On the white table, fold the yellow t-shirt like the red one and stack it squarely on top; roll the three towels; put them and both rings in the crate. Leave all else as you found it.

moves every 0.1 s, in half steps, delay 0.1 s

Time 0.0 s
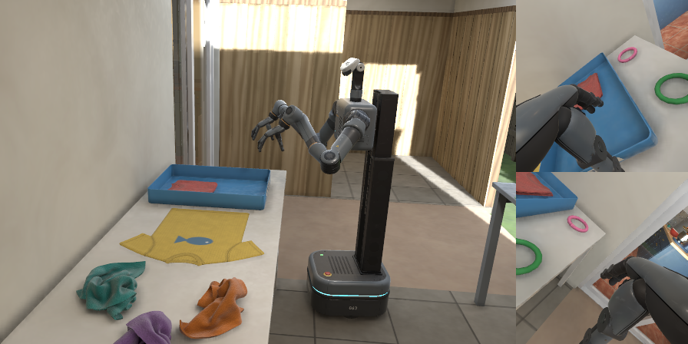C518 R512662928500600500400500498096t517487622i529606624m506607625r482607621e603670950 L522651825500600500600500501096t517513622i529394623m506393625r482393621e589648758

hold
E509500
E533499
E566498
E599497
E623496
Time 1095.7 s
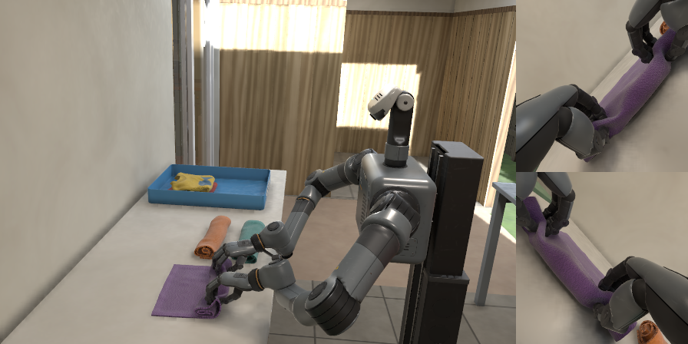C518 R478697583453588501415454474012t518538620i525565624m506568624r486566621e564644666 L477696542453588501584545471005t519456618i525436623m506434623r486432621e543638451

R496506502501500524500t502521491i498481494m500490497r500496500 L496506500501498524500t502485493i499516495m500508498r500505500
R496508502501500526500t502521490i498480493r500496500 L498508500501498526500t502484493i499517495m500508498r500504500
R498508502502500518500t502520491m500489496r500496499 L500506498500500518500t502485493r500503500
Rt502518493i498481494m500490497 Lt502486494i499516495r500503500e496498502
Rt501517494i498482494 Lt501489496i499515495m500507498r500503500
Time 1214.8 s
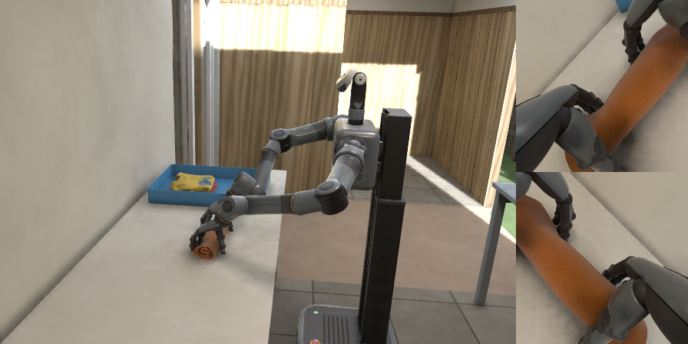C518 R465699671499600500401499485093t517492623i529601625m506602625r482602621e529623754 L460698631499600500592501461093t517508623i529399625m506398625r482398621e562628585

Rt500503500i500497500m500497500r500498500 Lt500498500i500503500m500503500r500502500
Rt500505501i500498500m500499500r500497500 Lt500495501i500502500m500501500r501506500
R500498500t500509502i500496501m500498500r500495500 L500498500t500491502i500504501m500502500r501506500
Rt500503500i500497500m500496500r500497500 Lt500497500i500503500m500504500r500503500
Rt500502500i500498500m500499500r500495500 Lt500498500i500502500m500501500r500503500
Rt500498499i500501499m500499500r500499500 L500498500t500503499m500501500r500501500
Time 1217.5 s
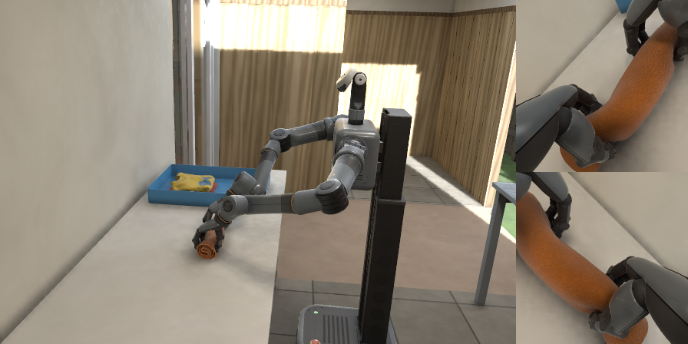C518 R465698671498600500401498485035t517525622i526575624m506578624r485576621e529623754 L460697631499600500592501461040t517479623i526424624m506422624r485426621e563627585

Rt500506500i500495500m500495500r500495500 Lt501491499i500506499m500504500r500503500
Rt500505499i500495499r500496500 L500502500500500502500t500493499i500506499m500504500r500503500
R500502500500500502500t500506499i500495499m500496499r500496500 L500502500t500494499i500506499m500505500r500504500
R500504500i500495500m500496500r500496500 Lt500494499m500504499
Ri500496500 Lt500494499i500506499m500504499r500503500
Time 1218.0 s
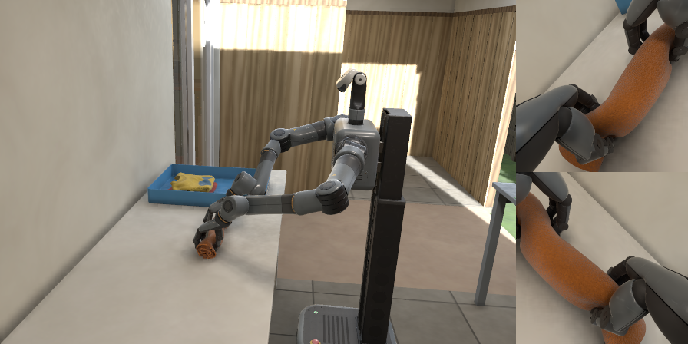C518 R465698671498600500401498485023t518531622i526569624m506572624r485570621e529623754 L460697631498600500592502461027t518471622i526429624m506427624r485430621e563627585

Rt500505499i500496499m500497500r500497499 L500504498t500494499r500503500
Rt500506499i500496499r500497499 Li500506499m500503500
Ri500496499m500498499r500497500 Lm500503500r500503499
Lt500494499m500503500
Ri500495499m500498500r500498500 Li500506499m500503499
Lm500503499r500502500
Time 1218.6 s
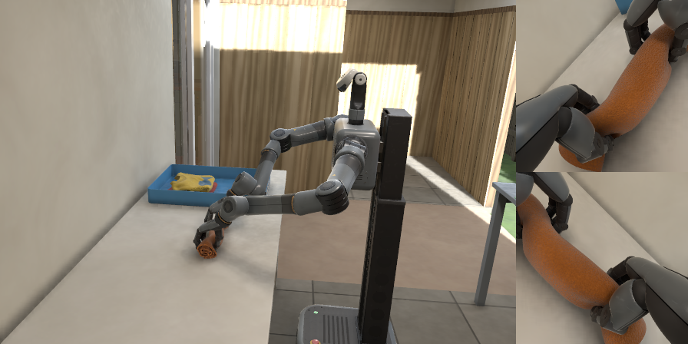C518 R465698671497600500401497485018t518533622i525567624m506568624r486565621e529623754 L460697631498600501592502461022t518469622i525431624m506430624r486434621e563628585

Rt500505499 Lt500494498m500504499r500503500
Rm500498500r500498500
Rt500506499
hold
Ri500495499
Rm500498499r500498500
R500498502t500506498i500494499 L502498498
R500494500500500498500 L502494498500500498500
R498492500 L500492498
R498490500500500498500 L498490500500500498500i500506499
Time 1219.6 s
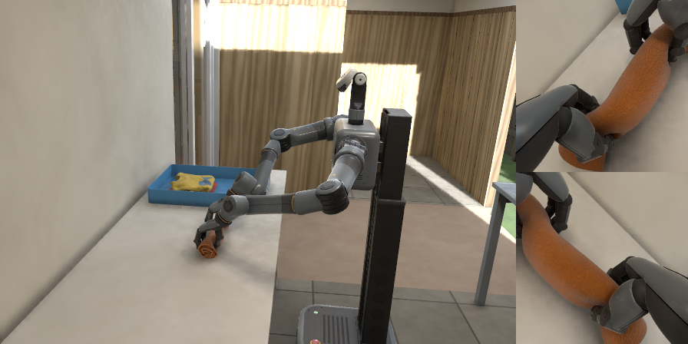C518 R466698671498600500401498485017t518533622i525566624m506567624r486563621e529623755 L460697631498600501592502461020t518468622i525432624m506432624r486436621e563627585

R500488502500500498500m500498500 L498488500
R500486502500500498500 L500486500498500498500t500494499
R501478504500500498500 L500476502497500496500
R499468506499500496500t500506499 L499466504499500496500t500493499
R499462506 L499462506i500506499m500502500
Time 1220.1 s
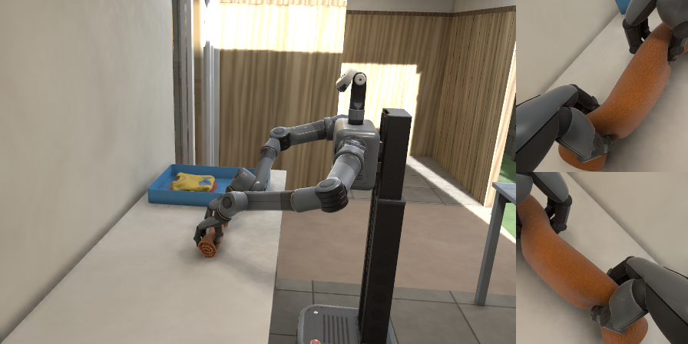C518 R465694672500600500401500485016t518534622i525566624m506566624r486563621e529621756 L460693631500600500592499461019t518468622i525433624m506433624r486436621e562625584

R499462508500500498500m500498499 L499462506500500498500m500503500r500502500
R499462508499500496500t500507498i500494499m500497499r500499499e495474511 L499464506499500496500t500493498
R497462508499498496500 L499462508499500496500t500492498i499507499m500503499r500503500
R497462521499498496500 L496460519499498496500m500503499
R496460533499500496500r500499500 L496460531499498496500
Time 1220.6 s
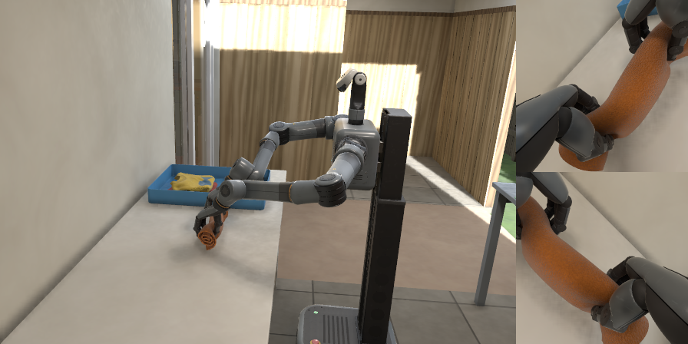C518 R465684673503600499401503484015t518534622i525565624m506566624r486562621e528615759 L460684633503600499592497461018t518468623i525434624m506434624r486437621e561621584

R495458539499500496500 L495460539499500496500t500491498m500503499
R495458539499500496500 L495458539499500494500r500502499
R495458539499500494500 L495458537499500494500i499507498m500503499
R495460539r500499500e502472534 L495460537499500496500
R495458539499498496500 L497460537499498496500m500504499r500502500
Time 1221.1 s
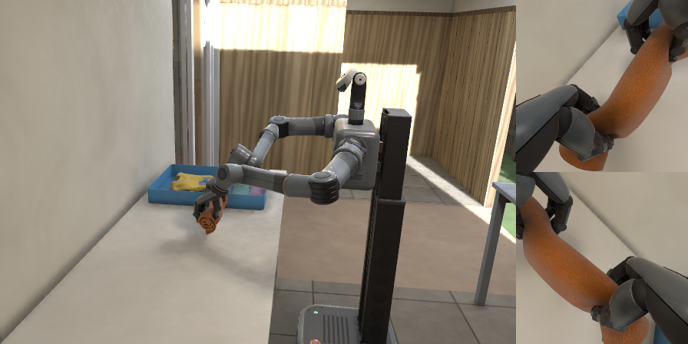C518 R464673683507600499401507484015t518534622i525565624m506566624r486562621e528609768 L459673642508600499592493461018t518468623i525434625m506434624r486438621e555620587

R495460541499498494500 L497460539499498494500
R495470555 L495470553e463500523
R495484569501500496500r500499500 L495484567499500496500t500490497
R494490575501500496500 L496490575499500496500
R494490577499498494500 L496490575499498496500
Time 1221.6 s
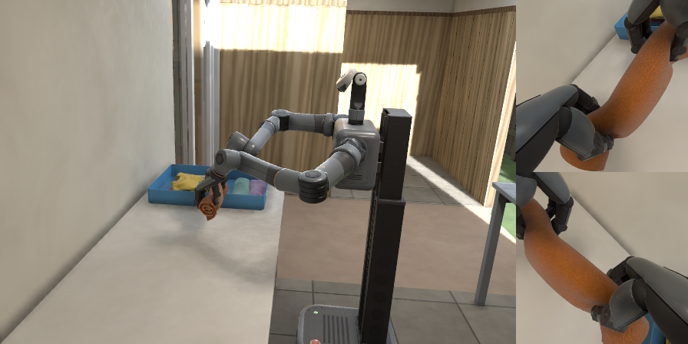C518 R462665696511599498402510483015t518534622i525565624m506566624r486562621e530604779 L458664655512599499592489462017t518468623i525435624m506435624r486439622e547621592

R496490577 L496488575499498496500t500491497
R496490575499500496500e523488551 L496490575
R496490577499500496500e525486549 L498490575500500498500
R496488577499498496500e524490545 L498490573499500496500
R496488575501498496500e523490539 L496490575499500496500
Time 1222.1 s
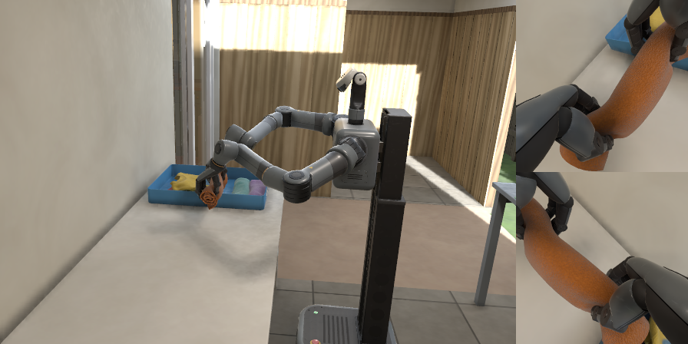C518 R461663714514599498402514483015t518534622i525565624m506565624r486561621e536601794 L457662674514599499592486463017t518468623i525435624m506435624r486439622e535625603

R494488577501500496500e528490541 L496490575499498496500
R496494579e527494539 L498494577
R499498583e532496542 L499496581
R499500585e536496544 L499500583
R499498585 L499500583
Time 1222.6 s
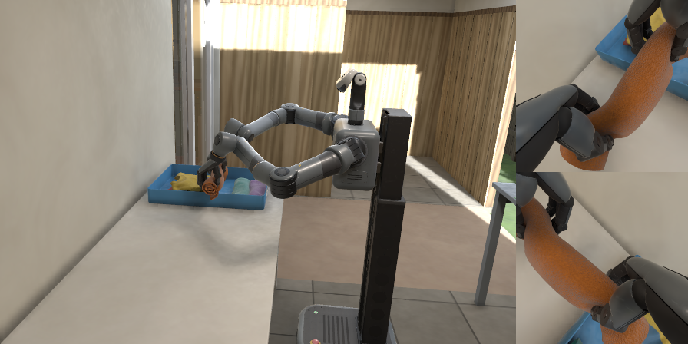C518 R460660737517599498403516482015t518534622i525565624m506565624r486561621e543600805 L456659697518598498592483464017t518468623i525435624m506435624r486439622e525627617

R499500585500498500500 L499502583
R499500585 L499502583
R497498583 L499502581
R499500585 L499500581
R499500585e529492522 L499500583500498502500
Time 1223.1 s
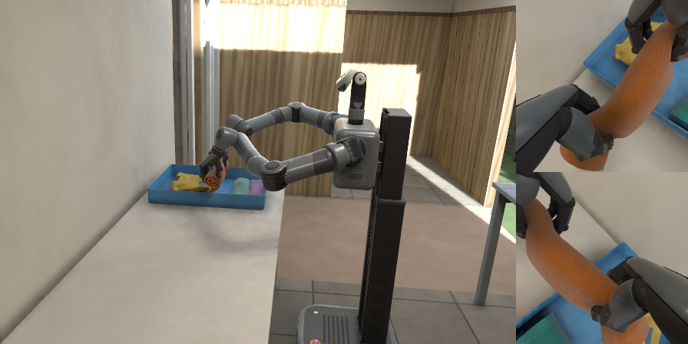C518 R460660760517599498403516481015t518534622i525565624m506565624r486561621e552599814 L456659719518598498592483464017t518468623i525435624m506435624r486439622e518626635

R499500583 L499500581
R498504573 L499506571e492488562
R498510565 L498512561
R500512561 L499514557
R500512559 L499514557
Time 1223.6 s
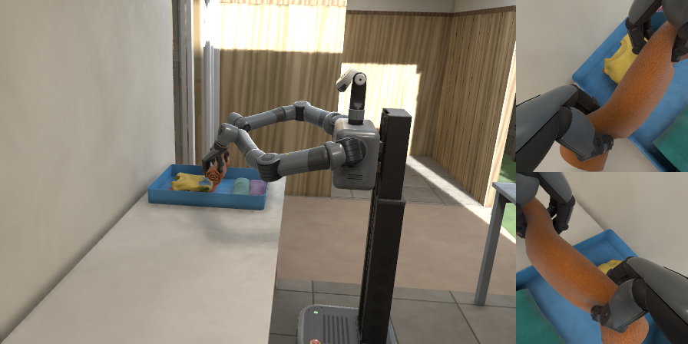C518 R459662780517598498403517481015t518534622i525565624m506565624r486561621e559599819 L456660739517598498592483465017t518468623i525435624m506435624r486439622e515624653

R500512559 L499514557
R500512561 L497514557
R500512559 L497516557
R499512555 L499514553
R499506534 L500510530
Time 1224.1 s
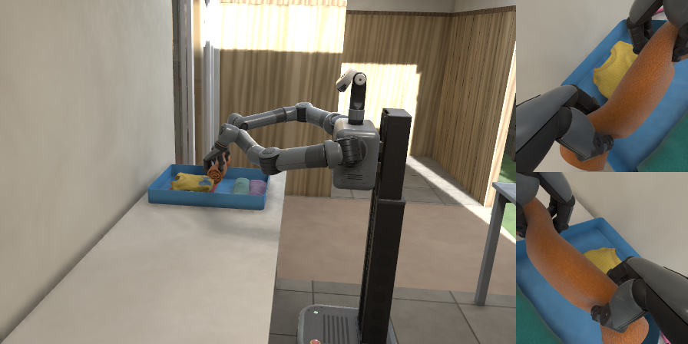C518 R459665796517598498403517481015t518534622i525565624m506565624r486561621e562601822 L456664755518598498592483465017t518468623i525435624m506435624r486439622e517623669

R500502512 L499504508
hold
R500498498
hold
hold
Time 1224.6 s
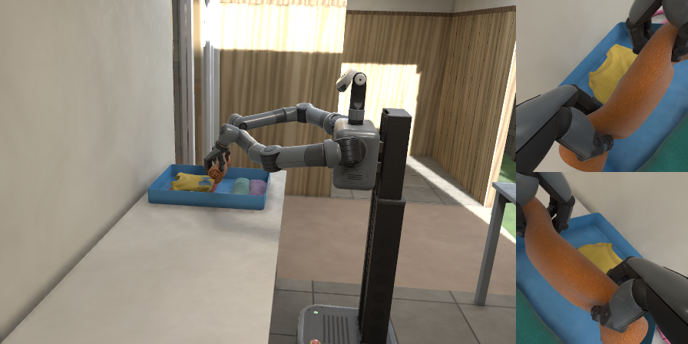C518 R459666800517598498403517481015t518534622i525565624m506565624r486561621e562602822 L456665759517598498592483465017t518468623i525435624m506435624r486439622e518622674

hold
hold
R502518500 L502520498
R504538501e500506500 L504540497
R504548503 L504550499
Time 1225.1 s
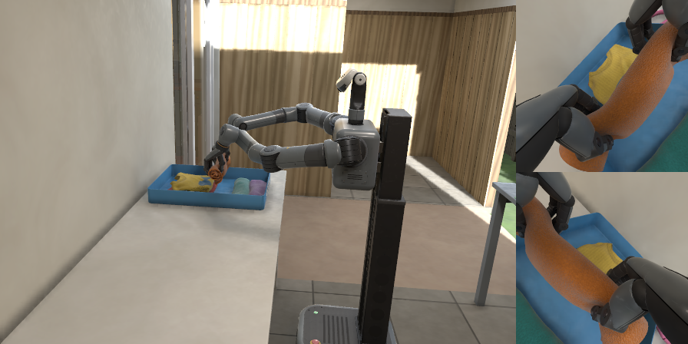C518 R459667800517598498403517481015t518534622i525565624m506565624r486561621e562602822 L456666760517599498592483465017t518468623i525435624m506435624r486439622e518623674

R502546502 L502550500
R504548501 L504550497
R506546501 L506548497
R508538501 L508540497e501512496
R508530499 L508534497
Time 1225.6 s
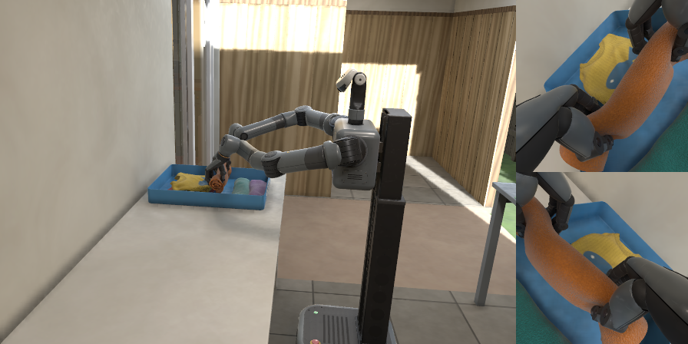C518 R461680801517598498403517481015t518534622i525565624m506565624r486561621e562606822 L457679760517598498592483465017t518468623i525435624m506435624r486439622e520628674

R510526499 L507528495
R510524499 L509528495
R510526499 L511526494
R510524499 L512528496
R508522499 L507526495
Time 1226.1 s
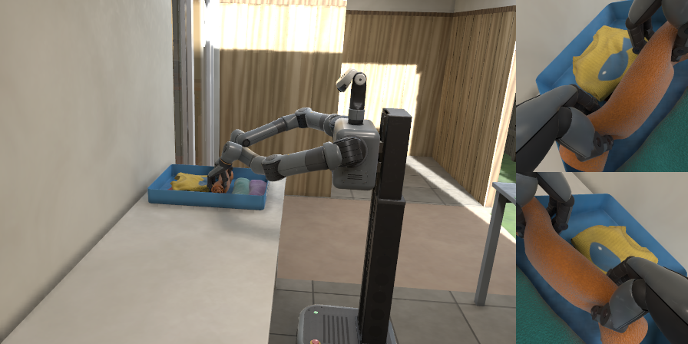C518 R463687801517598498403517481015t518534622i525565624m506565624r486561621e563608823 L460686760517598498592483465017t518468623i525435624m506435624r486439622e521631673

R506520499 L505522495
R506518499 L505520495
R506518499 L505520495
R506518499 L504520497
R506518499 L504520497
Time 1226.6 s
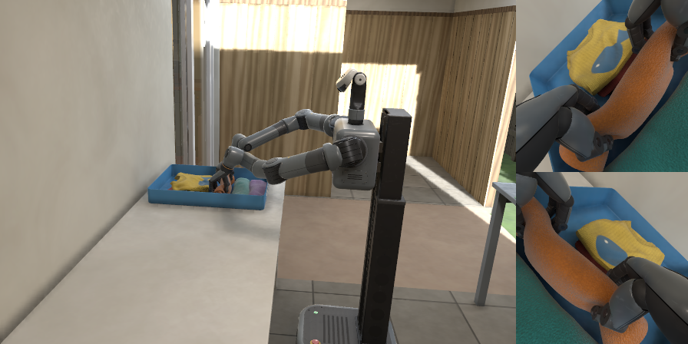C518 R465693800517598498403516481015t518534622i525565624m506565624r486561621e563610823 L462692760517598498592483465017t518468623i525435624m506435624r486439622e522634672

R508514499 L507516495500500498500
R510510499500500498500 L509512495
R510508499 L509510495500500498500
R510508499502500498500 L509512495499500496500
R510506499e498490500 L509508495
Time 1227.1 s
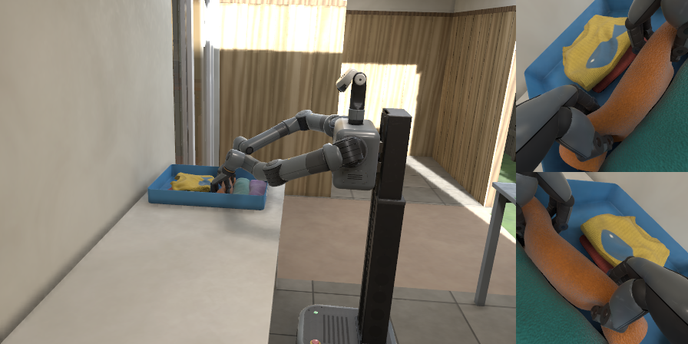C518 R467696800518598498403517481015t518534622i525565624m506565624r486561621e564611823 L464695760518598498592483464017t518468623i525435624m506435624r486439622e522636672

R510504499499500496500e500490500 L510506497t500490498
R510504499 L509504495500500498500
R510504501 L507506495
R510504501500500498500 L508506497499500496500
R510504499 L510506497t500492498
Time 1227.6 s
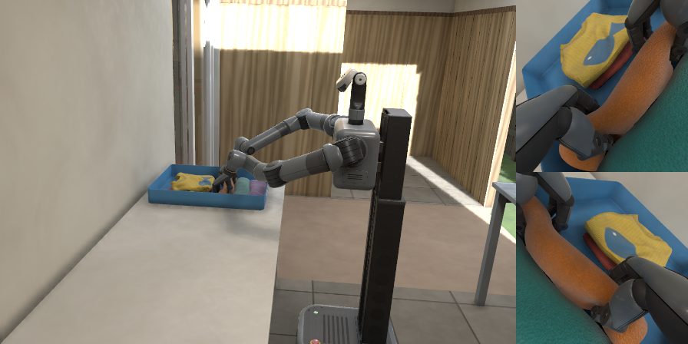C518 R469696800519598498404519481015t518534622i525565624m506565624r486561621e565610824 L466695759519598498592481464016t518468623i525435624m506435624r486439622e522637671

R506504499
R504504499500500498500 Lt500493498m500502500
Li500506499
Lt500494498r500502499
hold
Li500505499
Lt500494499
hold
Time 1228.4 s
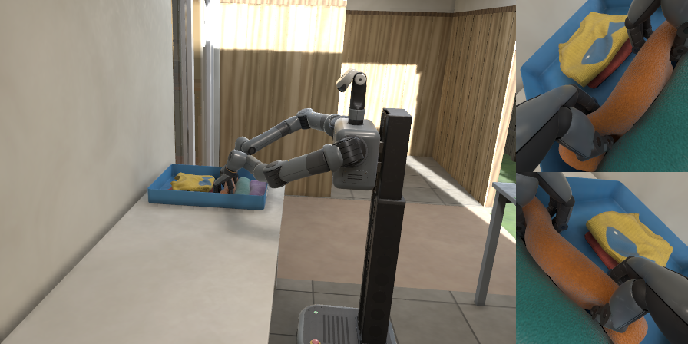C518 R471696800520598498404519481015t518534622i525565624m506565624r486561621e566610824 L467695759520598498591480464018t517469623i525435625m506435624r486439621e522637671

R500502500500500500500t500506498m500498500 L499504496500500500500t500494499r500501500
R500502500501500504500t499501499i500498499m500499500r500502500 L499502496501500504500t500498499i500502499m500500499r500498500
R500500500501500508500t499493501i500503500m500504501r499508500 L499502496501500508500t499504500i500498500m500497500r499493500
R502500500501500508500t499488501i501507500m500507500r499509500 L501502496501500508500t499509500i501494500m500493500r499491500
R502500500501500508500t499491501i500505500m500505500 L502502498501500506500t499506500i500497500m500496500
Rt499487500i501509500m500508500r499509500 L502502500501500504500t500510500i501493500m500493500r499491500
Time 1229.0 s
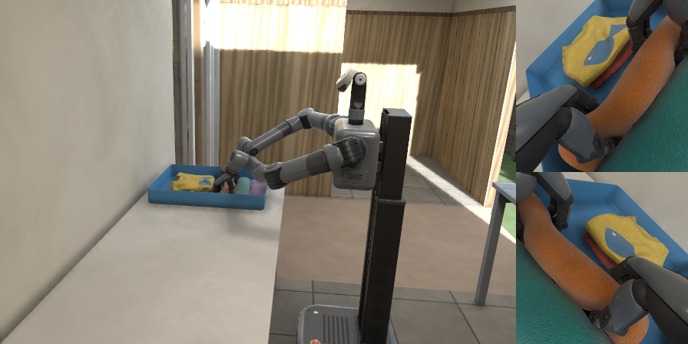C518 R471696800515599499403515481029t517525623i526570624m506570624r485569621e567609825 L467695759515599499592485464029t517475624i526430625m506430625r486432621e522638669

R502500498t499495500i500503500m500503500r500504500 L502500500t500506500i500497500m500497500r500496500
Rt500493500i501507500m500507500r499508500 L502498500500500502500t500509500i501492500m500493500r499493500
R502498498500500502500t500498500i500502500m500503500r500503500 Lt500503500i500498500m500497500r500497500
R504498497501500504500t500493500i501507500m500508500r499508500 L504500499500500502500t500508500i501494500m500493500r499493500
Rt500496500i500503500m500503500r500503500 L504500499500500502500t500505500i500498500m500497500r500497500
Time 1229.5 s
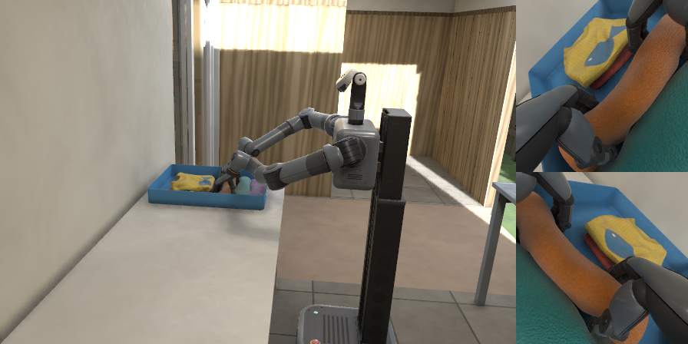C518 R471696800513599499403512481045t517516623i526578624m506578624r485578621e569609826 L467695759513599499593487464045t517484623i526423625m506423625r485423621e522638668

R502500500t500492500i501508500m500508500r499508500 Lt500511500i501493500m500492500r499492500
R500498500t500496500i500503500m500503500r500503500 L502500498t500506500i500497500m500497500r500497500
R500496500t500491500i501507500m500507500r499507500 L500498498t500510499i501493500m500493500r499493500
R500492500t500495500i500502500m500502500r500502499 L500494500t500504500i500497500m500497500r500497500
R502490500t500490500i501506500m500506500r499506499 L500488500t500506500i501493500m500492500r499492500
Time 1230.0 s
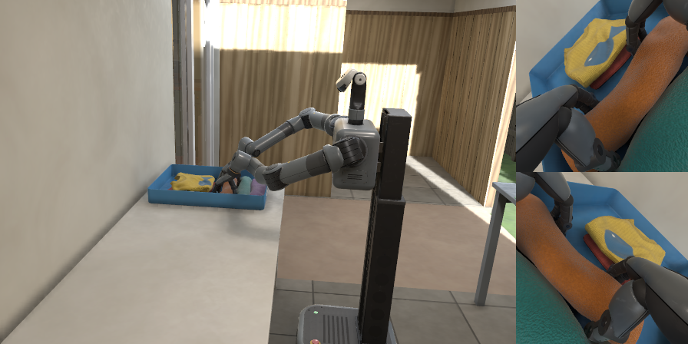C518 R471696800512599499403512481063t517507624i527587624m506587624r484587622e569609826 L467695759512599499593488464065t517495623i527415625m506414625r484414621e522639667

R502486500500500498500t500494500i500502500m500503500r500503500 L500486500t500502500m500495500r500495500
R500484498t500492499i500504500m500505500r500504500 L500484500500500498500t500502500i500495500m500495500r500495500
R498480498500500498500i500503500r500503500 L500480500
R498476500t500499500 L498476500
R500470500t500502500 L498470500
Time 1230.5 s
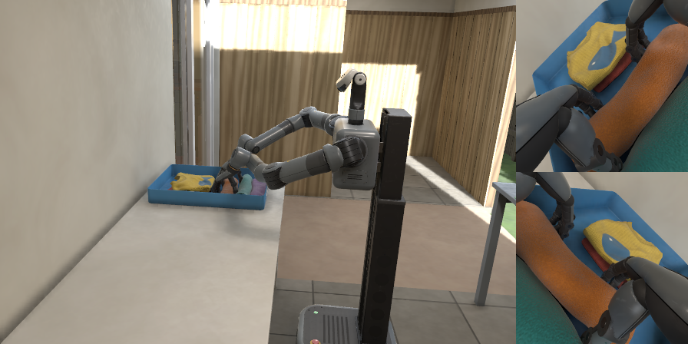C518 R471691800513599499403513481078t517498623i528592625m506592624r483592621e570608826 L467691759513599499593487465075t517499623i528408625m506408625r483408621e521637667

R502464500 L500464500e491480495
R500458500t500501500i500501500m500501500 L502458500t500501500i500499500m500499500r500499500
R500452500 L500452500
R500444498m500501500r500501500 L498446498t500501500i500499500m500499500
R500438500 L500438500500500498500m500499500
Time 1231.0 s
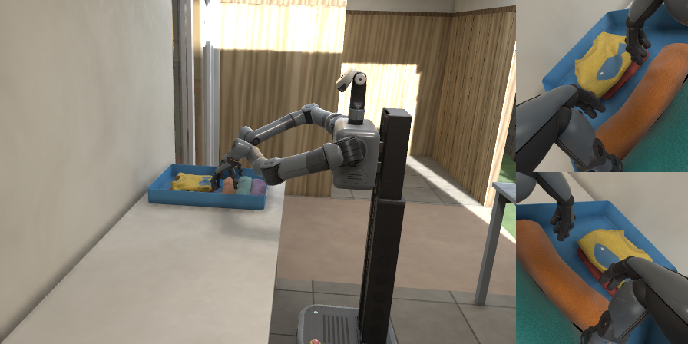C518 R471680800513599499403513481077t517500623i528593625m506593624r483593621e572603827 L467680759513599499593487464077t517500623i528407625m506407625r483407621e519633666

R500446498500500498500 L502444500
R502472498 L502470500
L500494500
hold
hold
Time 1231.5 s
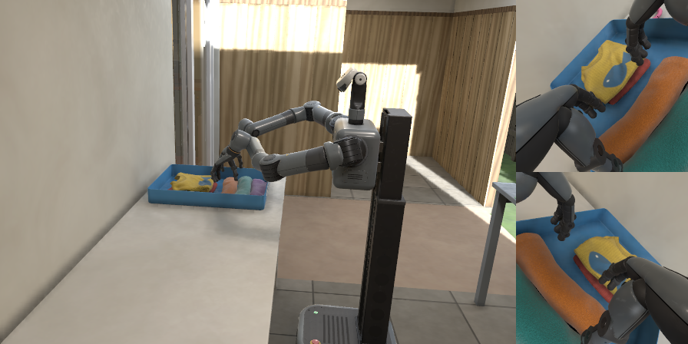C518 R471672800514599499403514481077t517500623i528593625m506594624r483594621e573600827 L467671759514599499592486465077t517500623i528407625m506406625r483407621e518629666

R500498500
hold
R500498500
R500498502
hold
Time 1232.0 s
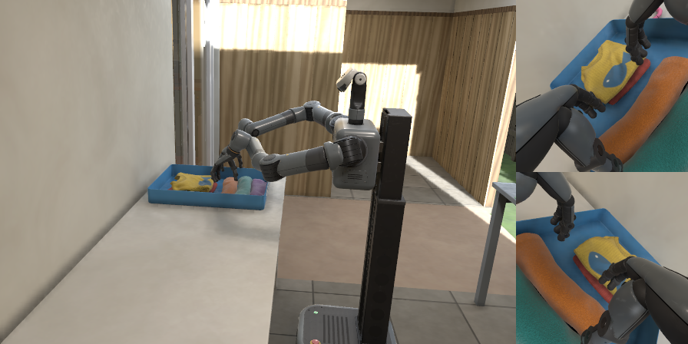C518 R471672800514599499403514481077t517500623i528593625m506594624r483594621e573600827 L467671759514599499592486464077t517500623i528407625m506406625r483407621e518629666

hold
hold
R502484530501510504500t500504500i500498500m500499500r500498500 L505484475498502502500t500501500i500499500m500499500r500499500
R506468564503518506500t500508501i500496500m500498500r500495500 L508466453499504506500i500498500r500498500
R508460576505522507500t500505500i500495500m500495500 L508458440497504508500m500499500
R510462575505522507500t500504500i500497500m500498500r500495500 L512462438497502508500e492490437
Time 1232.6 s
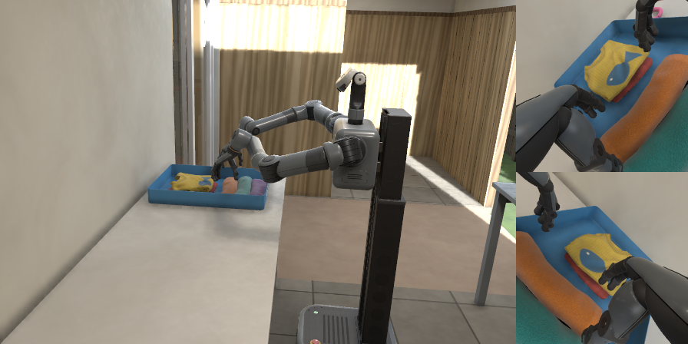C518 R471668807512599499401512488072t517503623i528591625m506593624r483592621e576598828 L468668754512599498592488463079t517501623i528406625m506406625r483406622e517629661

R512480579503522506500t500501500i500497500m500498500r500498500e531482506 L513476432499500506500
R517500584503524506500i500499500r500497500 L516490423501500504500
R519508586501526506500t500504500i500497500m500498500 L517498417501498504500
R521510584501526506500t500502500i500497500m500498500r500498500 L517498415503498504500
R519508584501526506500t500503500i500496500m500495500r500498500 L517498415503498504500
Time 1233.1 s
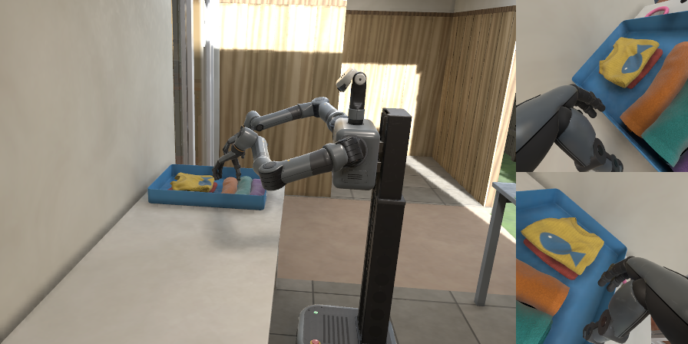C518 R475665829506600499401506510065t517507624i527587625m506589624r484586621e585595830 L471662735505600498593494463080t516501623i528405625m506405625r483405621e518630640

R519508586503526506500t499503500i500496500m500495500r500496500 L517498415501498504500
R521508586503526506500m500495500r500497500 L517498415501498504500
R519510582501524506500t500504500i500498500m500499500r500498500 L517498417501498504500
R518518574501522504500t500501500m500498500r500499500 L518500421500496502500e538492424
R515526565500518502500t500502500i500498500m500499500r500499500 L519500427
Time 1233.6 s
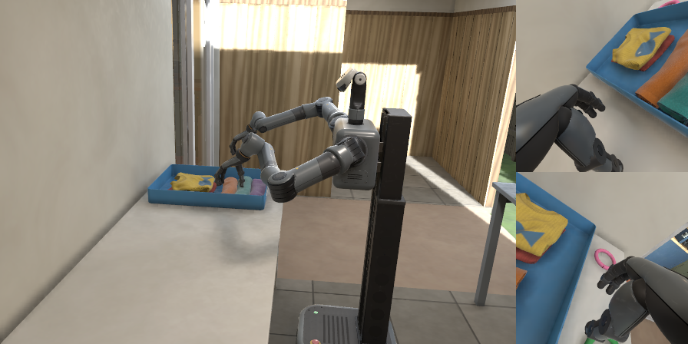C518 R480667852500600499406501533055t517512624i527582624m506583624r484583621e590595831 L476661712500600500594500465080t516501623i528405625m506405625r483405621e526632618

R512532561502516500500t500506500i500495500m500497500r500499500 L519502429
R512532561502516500500t500501500i500499500m500499500r500499500 L517502429500498500500
R514532561500516500500t500499500m500499500e484512500 L517504427
R514530561500516500500t500498500m500499500r500499500e486512498 L519504427500498498500
R512530561502516502500r500499500e480514499 L519504427500496498500
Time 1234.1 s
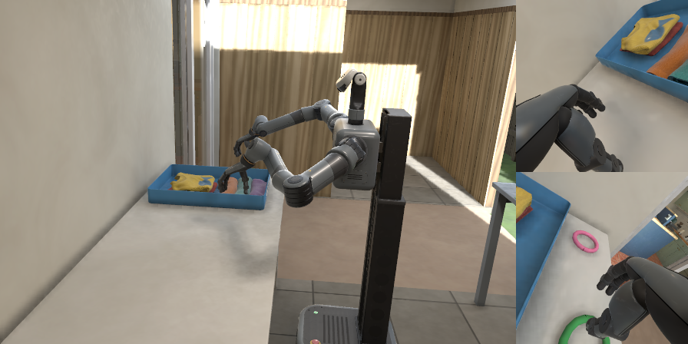C518 R483675869500600499412500548049t517515624i527580625m506581624r484581621e587599831 L481662693499600500594501467080t516501623i528405625m506405625r483405621e539629600

R514530557500516500500e486520498 L517502433
R507516535500510500500e490510497 L511500460
R504508514e494502499 L504502485
hold
hold
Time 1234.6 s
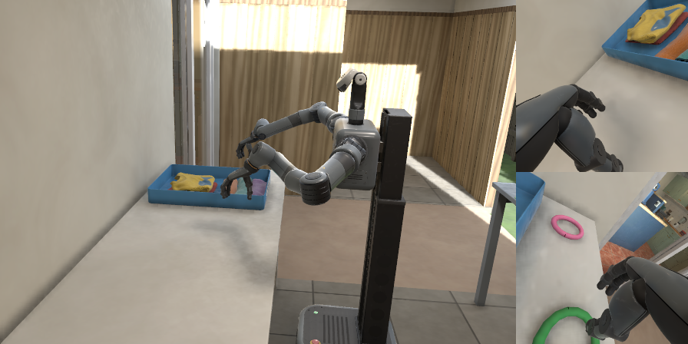C518 R486681880500600499418500557050t517514624i527580624m506581624r484581621e584602831 L484662679500600500595500468080t516501623i528405625m506405625r483405621e550622590

hold
hold
R500514502t500502500i500499500r500498500
R499532504t500506500i500497500m500498500r500497500
R499540504t500501500i500499500m500499500
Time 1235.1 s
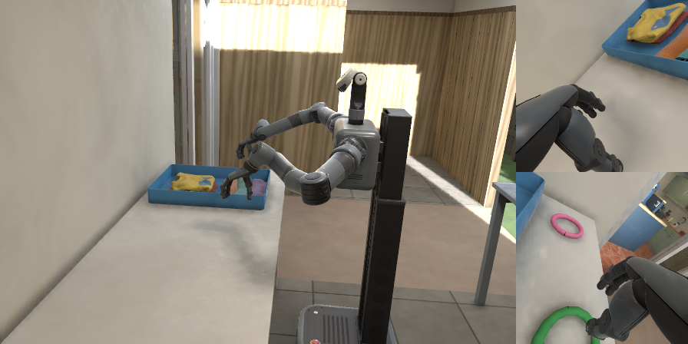C518 R486683880500600500418500557049t517515624i527580624m506580624r484580621e583602831 L484662679500600500595500468080t516501623i528405625m506405625r483405621e549622590

R501540504t500506499i500496500m500498500r500497500
R501538504t500501500i500498500m500498500
R501538504t500503500m500499500
R501534504t501507499i500496499m500497499
R500530502t500499500i500499500m500499500r500499500
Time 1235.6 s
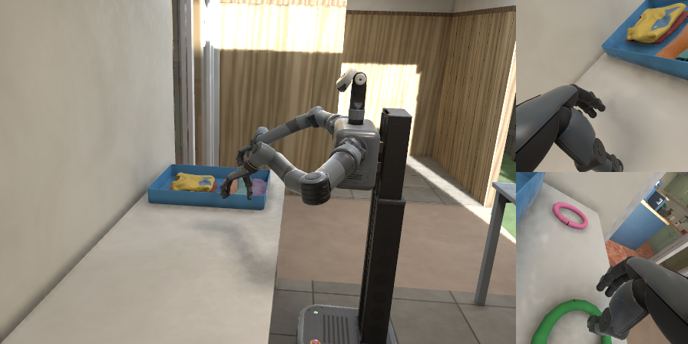C518 R485693881500600499418500557041t517519623i526576624m506578624r485576621e580608830 L484662679500600500595500468080t516501623i528405625m506405625r483405621e549622590

R500528500t500503500i500498500m500498500
R500524498t500496501i500501501
R500514500
Rt500497500
R500500500
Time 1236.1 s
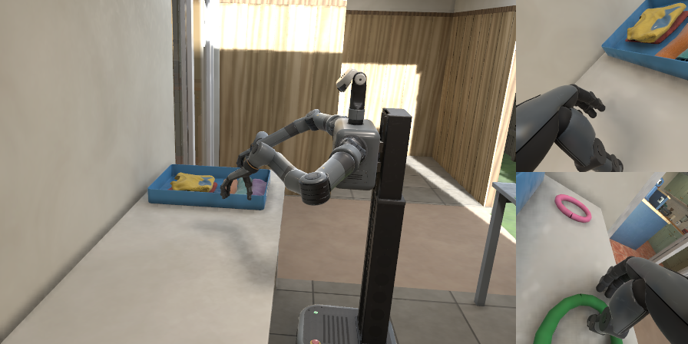C518 R485699881500600500418500557040t517519624i526575625m506576624r485576621e578612829 L484663679500600500595500468080t516501623i528405625m506405625r483405621e549622590

Rt500503500i500496500m500498501r500497500
Rt500505500i499494500m500496500r500495500
Rm500495500
Rt500501500i500498500m500499500r500496500
Rt500505499i500496499m500498500r500498500
Rt500501500i500499500m500498500
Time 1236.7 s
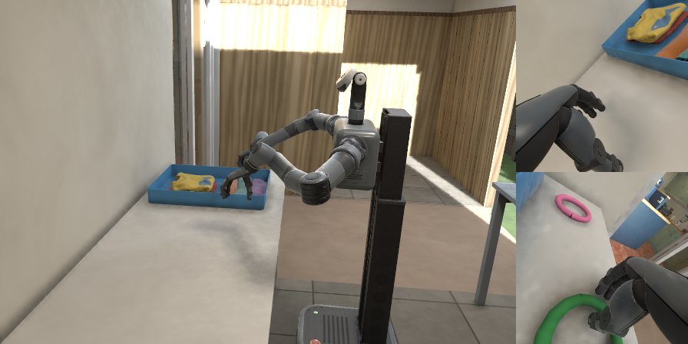C518 R485699881500600500418500557031t517523624i526570625m506572625r485570621e578612829 L484663679500600500595500468080t516501623i528405625m506405625r483405621e549622590

Rt500503500i500497500m500499500r500495500
R500500500t500507498i500495499m500497499
Rt500503500i500495500m500495500
R500502500t500502500i500496500r500495500
Rt500500501i500497500m500496500r500495500
Rt500502501i500495500m500495500r500495500
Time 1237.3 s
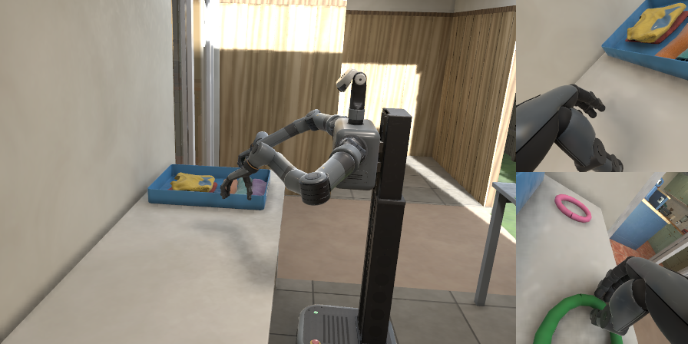C518 R485699881500600500418500557019t517529623i525563625m506566624r486564621e578612829 L484663679500600500595500468080t516501623i528405625m506405625r483405621e549622590

Rt500503500i500501500m500495500r500495500
Rt500504500i500502500m500496500r500495500
Rt500499500i500502500m500495500r500495500
Rt500505499i500496499m500499499r500498500
Rt501512496i499492498m500497498
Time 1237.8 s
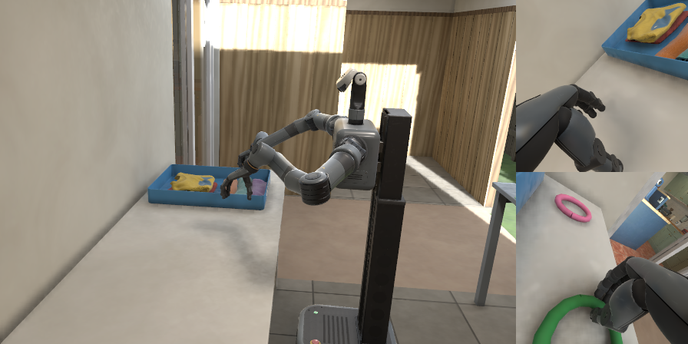C518 R485699881500600500418500557015t517530624i525563625m506561625r487556621e578612829 L484663679500600500595500468080t516501623i528405625m506405625r483405621e549622590

Rt502520494i499489497m500497498
Rt502517494m500495498
Rt501514496i499492497
Rt501510497i499493498m500496498
hold
hold
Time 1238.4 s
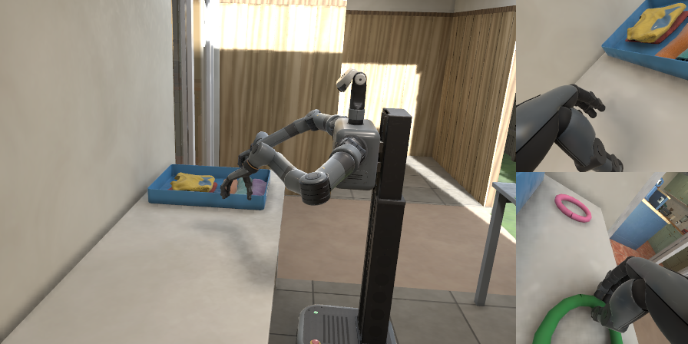C518 R485699881500600500418500557012t517533623i525560624m506561624r487556621e578612829 L484663679500600500595500468080t516501623i528405625m506405625r483405621e549622590

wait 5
R500502500
hold
hold
R500490500t502511497m500496499
R500478500
R500470500
R502466498502500500500t502512497i499492498r500499500
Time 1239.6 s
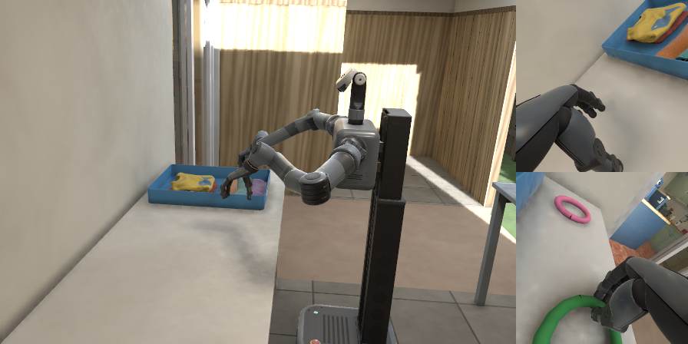C518 R485698881500600500418500557011t517532623i525560624m506561624r487556621e578611830 L484663679500600500595500468080t516501623i528405625m506405625r483405621e549622590

R501456490506496497500t502513496i499491497m500495498
R500450482509492493500t502513496i499491497
R501448480513492492500t500508497m500497499r500499500
R503446477513492492500t499493503i500503502m500501502r500497500
R503446477513490492500t499495503i500501502m500499502
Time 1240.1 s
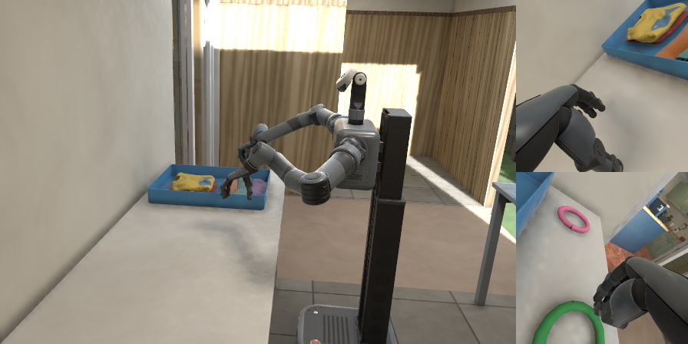C518 R486686879503600507415499553000t518542620i524553623m506556622r487555621e583604831 L484663679500600500595500468080t516501623i528405625m506405625r483405621e549622590

R503448473513490492500t499497503i500499502m500498502
R502460453517486492500t500502501i500496500m500496500
R503476445519486493500t500505500m500496500
R501490466t501506498i500495498m500498499
R501498492502496500500t501512495i499492497m500497498
